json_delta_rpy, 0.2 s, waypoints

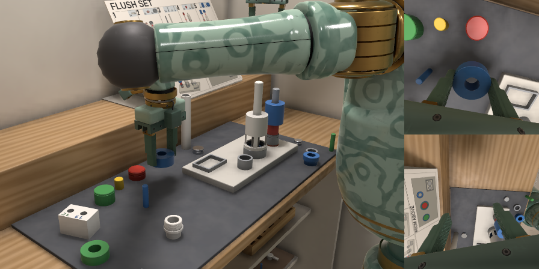R 560 -147 299, -1 0 -100, -88 -47 1, 68. L 439 313 84, 1 0 -100, 20 -98 0, 53. Base. Camera -264 810 483, 70 -61 -38, -66 -75 1

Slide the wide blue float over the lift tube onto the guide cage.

{"right": {"position": {"x": 0.2, "y": -0.4, "z": -0.1}}, "left": {"position": {"x": -4.3, "y": -31.4, "z": 47.5}, "rotation": {"roll": 0.1, "pitch": 0.4, "yaw": 0.0}, "grip": 0.39}, "base": {"forward": 0.1, "left": 0.0, "turn_left": 0.0}}
